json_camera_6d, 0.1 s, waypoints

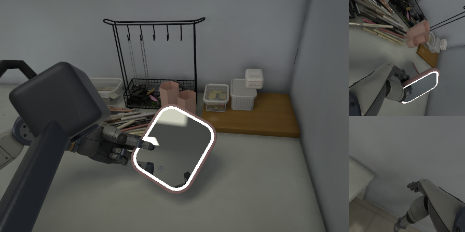R 40 187 108, 7 81 59, 98 6 -20, 96, tips 15 -12 123, 21 106 124, 4 106 125, -13 107 122, -28 104 102. L -56 64 544, 97 20 -13, -9 -18 -98, 5, tips 15 -36 124, 23 -57 125, 6 -56 124, -10 -43 55, -22 -42 51. Camera 474, -7 -81 -59
{"right": {"position": [0.040, 0.187, 0.108], "rotation": [0.193, -0.590, 0.784, 0.979, 0.061, -0.196], "gripper": 0.096, "thumb": [0.015, -0.012, 0.123], "index": [0.021, 0.106, 0.124], "middle": [0.004, 0.106, 0.125], "ring": [-0.013, 0.107, 0.122], "little": [-0.028, 0.104, 0.102]}, "left": {"position": [-0.056, 0.064, 0.544], "rotation": [0.217, -0.964, 0.155, -0.095, -0.178, -0.979], "gripper": 0.005, "thumb": [0.015, -0.036, 0.124], "index": [0.023, -0.057, 0.125], "middle": [0.006, -0.056, 0.124], "ring": [-0.010, -0.043, 0.055], "little": [-0.022, -0.042, 0.051]}}

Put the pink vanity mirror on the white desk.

{"right": {"position": [0.040, 0.187, 0.108], "rotation": [0.193, -0.590, 0.784, 0.979, 0.060, -0.196], "gripper": 0.096, "thumb": [0.015, -0.012, 0.123], "index": [0.021, 0.106, 0.124], "middle": [0.004, 0.106, 0.125], "ring": [-0.013, 0.107, 0.122], "little": [-0.028, 0.104, 0.102]}, "left": {"position": [-0.082, 0.079, 0.545], "rotation": [0.197, -0.967, 0.162, -0.089, -0.182, -0.979], "gripper": 0.000, "thumb": [0.018, -0.068, 0.108], "index": [0.020, -0.041, 0.118], "middle": [0.005, -0.044, 0.118], "ring": [-0.010, -0.043, 0.055], "little": [-0.021, -0.042, 0.051]}}
